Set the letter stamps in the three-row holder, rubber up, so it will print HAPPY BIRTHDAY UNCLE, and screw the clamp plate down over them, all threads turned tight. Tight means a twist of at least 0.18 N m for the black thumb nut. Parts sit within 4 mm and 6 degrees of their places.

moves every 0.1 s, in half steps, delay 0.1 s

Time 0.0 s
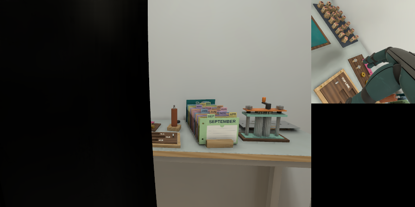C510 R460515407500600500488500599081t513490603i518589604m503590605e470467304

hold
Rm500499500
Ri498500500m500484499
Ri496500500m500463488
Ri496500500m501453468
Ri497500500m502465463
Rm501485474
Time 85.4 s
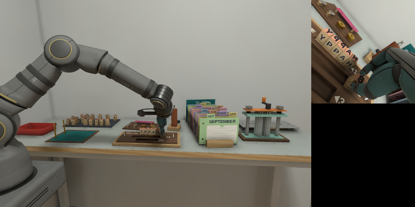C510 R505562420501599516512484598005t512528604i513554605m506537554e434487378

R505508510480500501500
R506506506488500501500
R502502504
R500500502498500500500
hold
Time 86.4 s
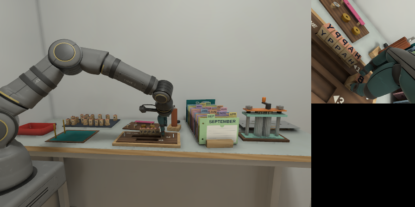C510 R506563422500600502512497599006t513527605i513554606m506537554e434488382

Rt500498500i500502500m500500501
Ri500502500
hold
Rt500498500i500500499m500500502
Rm500500505
Rt500498500i500499500m499500505
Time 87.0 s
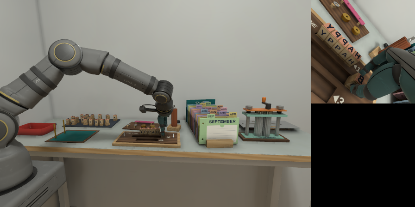C510 R506564422500600503512497599010t512524605i513556605m506537556e434488382

Ri500500501m499500505
hold
hold
R500498502m500500501
R500492502
R498472504m500500501
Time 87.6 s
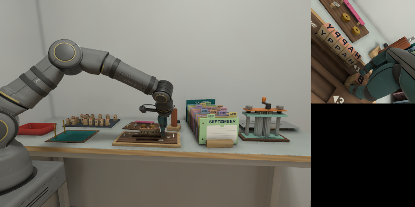C510 R506563422500600503512497599011t512522605i513556606m505536562e434488382

R489452509500502500500
R462450527500508500500
R432460547500516500500
R411476562500522500500
R405488567500526502500e418456500
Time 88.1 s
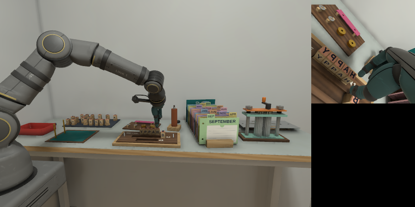C510 R498555428501600503519497598011t512523605i513556606m505536562e427482381

R403498569498528502500
R405500569498530502500
R403498569498532500500
R403498569500534500500
R403498569500534500500
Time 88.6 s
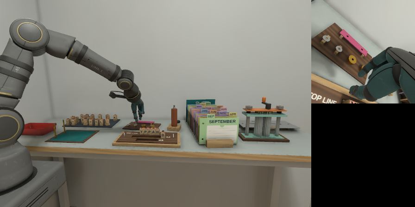C510 R475554443500600501542499591011t512522605i513556606m505536562e409474380

R405500569500534502500
R405500571500534502500
R403502571500534502500
R401500571500532500500e405526545
R401498569500530500500
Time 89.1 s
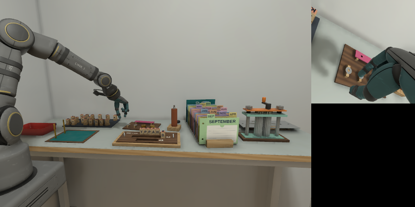C510 R453554459500600501565500576011t512522605i513556606m505536562e394473383

R401496571500528500500
R403500569500524502500
R420512556500518502500
R443520540500514500500
R468518522
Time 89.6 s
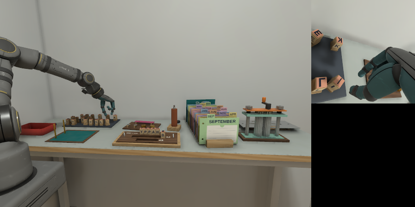C510 R432555474500600500578500563011t512522605i513556606m505536562e373483393

hold
R498502502500500502500
hold
hold
hold
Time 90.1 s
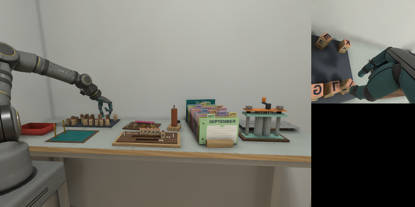C510 R430557475500600500579500561011t512522605i513556606m505536562e370486395

hold
hold
R504500498
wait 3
R500516500t501498500i500501500
R500530500
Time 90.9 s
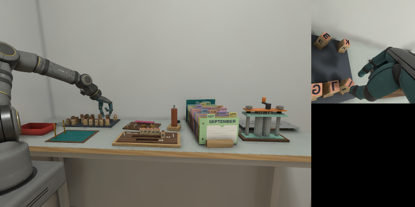C510 R430557475500600500579500561011t512522605i513556606m505536562e370486395

R502538500
R502532500
R502520500
hold
hold
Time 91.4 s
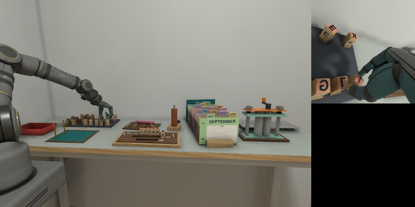C510 R430564475500600500579500561014t513521605i513557606m505536562e370488397

hold
Rt500506500i500493500
hold
Rt499506500i500493500
Rt499501499i500496499
Rt500505498i501493497m500500499
Rt501509497i501491496m500500497
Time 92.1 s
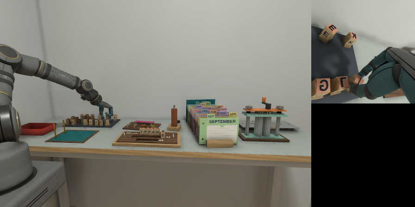C510 R430563475500600500579500561007t512524605i513552606m505536562e370488397

Ri501492498
Ri501493498m500500497
Rm500500497
hold
hold
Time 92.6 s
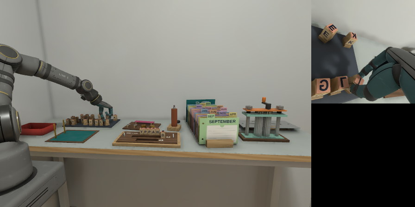C510 R430564475500600500579500561006t513525604i513551605m505537559e370488397

R502474498t501508498m500500497
R508448495
R532438476500494500500
R559446456500486500500m500501498
R583466438500480500500
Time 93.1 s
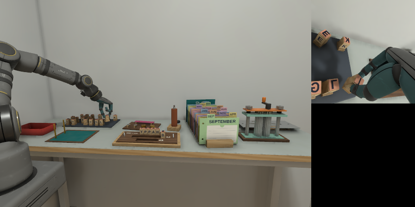C510 R432556474500600500579500562007t513525604i513551605m505537555e372484394

R591486430500476500500
R595498427500472500500
R597500427500468500500
R597498427500466500500
R597498427500464500500
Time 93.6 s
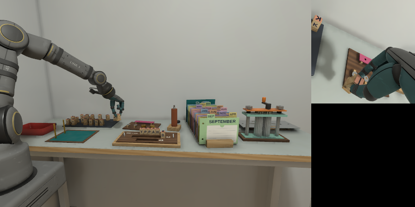C510 R452553458499600500565500576007t513525604i513551605m505538554e391473382

R597498427500464498500
R599498427500462498500e556506496
R600500425498462500500
R599500427498464500500
R597500427500466500500
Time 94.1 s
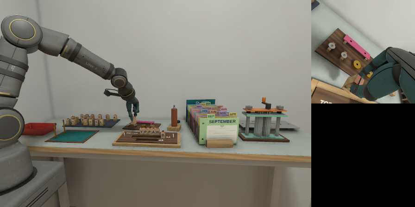C510 R474552442499600500540500592007t513525604i513551605m505538554e407473378

R595502427502468498500
R591510428510472497500
R581520434520476495500
R558534452526482494500
R534542470526488494500
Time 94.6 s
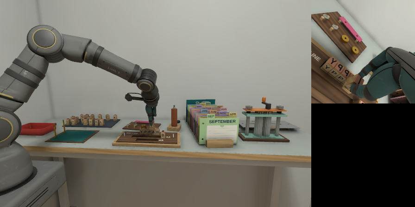C510 R496554425500600506517494598007t513525604i513551605m505538554e423480380

R513534487
R504516496508498499500
hold
hold
hold
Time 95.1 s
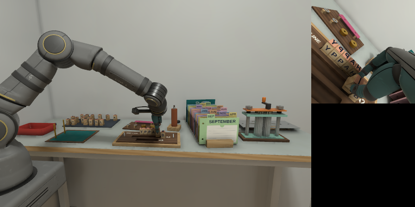C510 R500560422502598518511481598007t513525604i513551605m505538554e430483378

hold
R498500502t502508498
R496502502
hold
hold
hold
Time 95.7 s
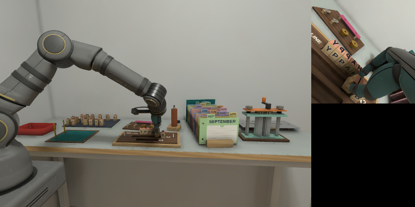C510 R500560422502598518511481598007t514525604i513551605m505538554e430483378

R506502500500498500500
R510504501500496498500
R510506501
R506506500
R502504498496500500500
R500504496492500501500
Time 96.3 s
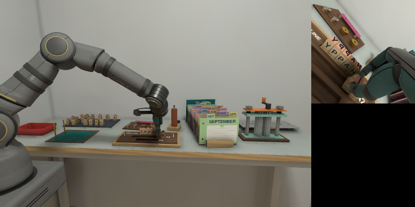C510 R501561422503598519509481598007t514525604i513551605m505538554e432485378

R500504502484500503500
R501506508478500502500
R501508510476500502500
R501510510480500501500
R501506508488500501500
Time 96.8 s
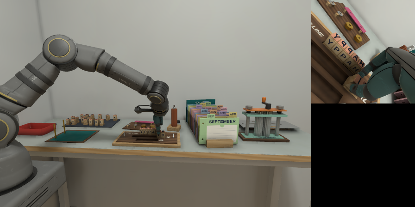C510 R502562422501600506509494599007t514525604i513551605m505538554e431486381

R502502504494500500500
hold
hold
hold
Rt500506499i501494499
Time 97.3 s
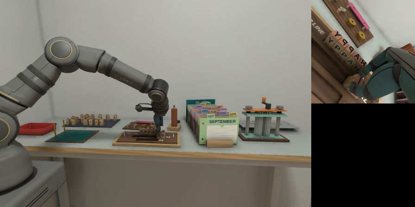C510 R502563423501600500509500600007t514525604i513551605m505538554e431486383

Rt500502500i500498500
R498500500t500499500i500501500
Rt500499500
Rt500498500i500502500
R500500500t500498500i500502500
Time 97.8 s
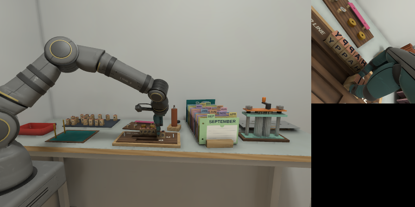C510 R502563423501600500509500600009t514523605i513553606m505538554e431486383

hold
Ri500503500m500499502
Rt500501500m500499503
Rm500498504
Rt499501500m500500505
R500500500t499500500m500500504
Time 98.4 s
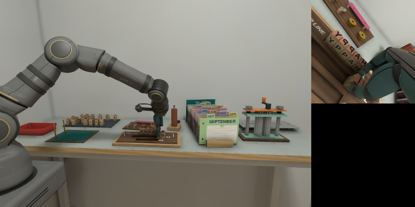C510 R502563423501600500509500600011t514522605i513556606m505536557e431486383

R500500498m500501504
R500498498m500500502
R498492500m500500502
R496472504
R487450511
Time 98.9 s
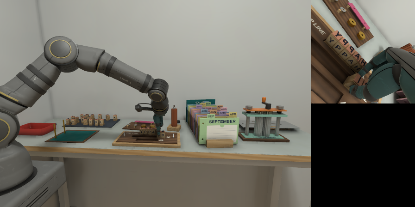C510 R501562422501600500509500600011t513523605i513557606m505536562e431486383

R462448533500498500500
R432462555500496502500
R413480572e441470508
R406492576500494500500
R404498575500494500500
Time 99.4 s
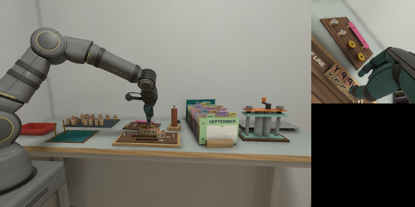C510 R489554433500600500507500600011t513523605i513557606m505536562e422480382

R404500575500494500500
R404500577500494502500
R404500577500492502500
R404498577500492500500
R404498575500492500500
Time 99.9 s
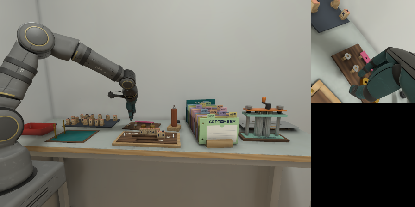C510 R467554450500600500502500600011t513523605i513557606m505536562e411476383

R406498578500492500500
R406500576500492500500
R406500578500492500500
R404500575500492500500
R404500577500492502500
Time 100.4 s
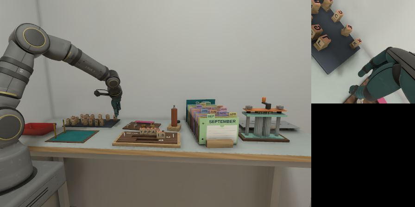C510 R444554468501600500496500600011t513523605i513557606m505536562e404475385

R404500575502492502500
R406500576502492500500
R406500576500492500500e465522538
R406500576500492500500e461528541
R404500577
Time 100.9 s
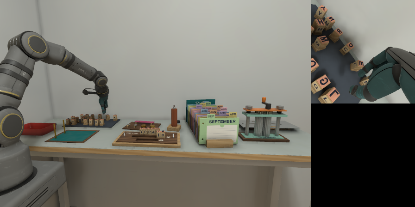C510 R422554485500600499489501599011t513523605i513557606m505536562e398479393

R406498576502494500500
R409500574
R421504563500496500500
R438510550
R466508528
